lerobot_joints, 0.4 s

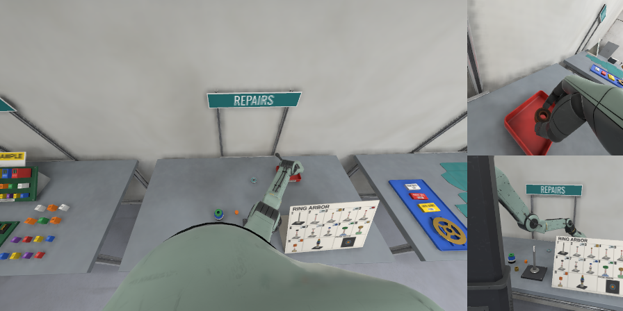R joints 49 31 52 -17 -46 51, 541 -557 70, 26 0 -97, 5 -100 1, 20, tips 19 29 148, 20 83 150, 8 54 76, -14 52 67. Torso joints 839. Base. Head -18 51. Camera 103 -24 954, 60 -20 -78, -31 -95 0
{"j1.pos": 49.2, "j2.pos": 31.0, "j3.pos": 52.0, "j4.pos": -17.4, "j5.pos": -45.7, "j6.pos": 51.0, "grip.pos": 18, "thumb_x.pos": 19.4, "thumb_y.pos": 29.0, "thumb_z.pos": 148.5, "index_x.pos": 20.2, "index_y.pos": 83.2, "index_z.pos": 150.0, "middle_x.pos": 8.4, "middle_y.pos": 53.7, "middle_z.pos": 75.7, "ring_x.pos": -13.5, "ring_y.pos": 52.1, "ring_z.pos": 67.2, "t1.pos": 839.0, "forward.pos": 0.0, "left.pos": 0.0, "turn_left.pos": 0.0, "pan.pos": -18.1, "tilt.pos": 51.0}

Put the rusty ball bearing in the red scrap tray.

{"j1.pos": 49.3, "j2.pos": 33.2, "j3.pos": 42.2, "j4.pos": -20.0, "j5.pos": -38.5, "j6.pos": 54.3, "grip.pos": 4, "thumb_x.pos": 20.4, "thumb_y.pos": 42.1, "thumb_z.pos": 145.7, "index_x.pos": 21.5, "index_y.pos": 71.1, "index_z.pos": 147.1, "middle_x.pos": 8.4, "middle_y.pos": 52.9, "middle_z.pos": 76.4, "ring_x.pos": -13.5, "ring_y.pos": 52.1, "ring_z.pos": 67.2, "t1.pos": 839.0, "forward.pos": 0.2, "left.pos": 0.0, "turn_left.pos": 0.0, "pan.pos": -18.1, "tilt.pos": 51.0}
